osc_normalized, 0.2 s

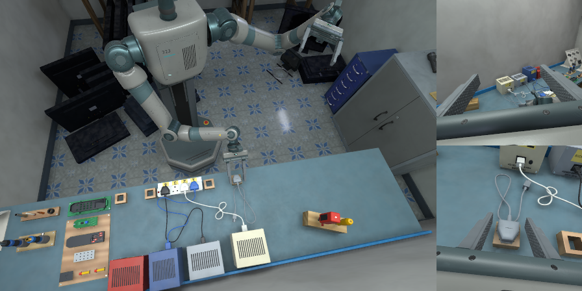R 656 57 54, 76 -23 -61, -29 -96 0, 68. L 437 488 549, 63 -77 -7, -76 -64 11, 128. Base. Camera 860 -199 1150, -36 21 -91, 45 89 3

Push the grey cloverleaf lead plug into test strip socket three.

[0.001, 0.002, -0.002, 0.000, 0.000, 0.000, 0.77, 0.000, 0.000, 0.000, 0.000, 0.000, 0.000, -1.00, 0.000, 0.000, 0.000]
